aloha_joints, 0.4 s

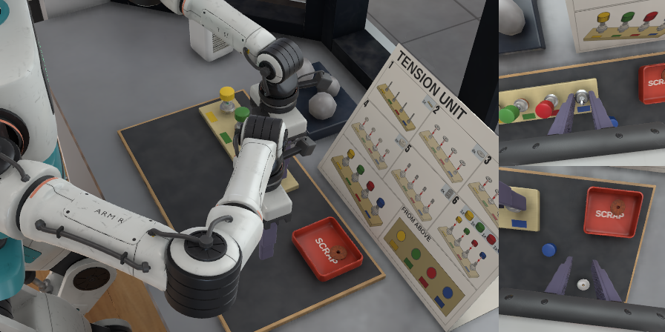R joints 89 48 -101 108 -94 79 -126, 433 -215 51, 0 0 -100, 10 -100 0, 42. L joints 87 -5 -99 55 -88 81 -112, 521 -57 53, 0 0 -100, 14 -99 0, 31. Torso joints 285. Base. Camera 164 -927 1066, 22 64 -73, 95 -32 1
[1.510, -0.096, -1.726, 0.953, -1.531, 1.410, -1.947, 0.24, 1.551, 0.845, -1.770, 1.884, -1.646, 1.371, -2.191, 0.33, 0.285, 0.000, 0.000, 0.000]

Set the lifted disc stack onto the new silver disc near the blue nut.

[1.507, -0.097, -1.728, 0.952, -1.533, 1.407, -1.948, 0.33, 1.551, 0.845, -1.770, 1.884, -1.646, 1.371, -2.192, 0.33, 0.285, 0.000, 0.000, 0.000]
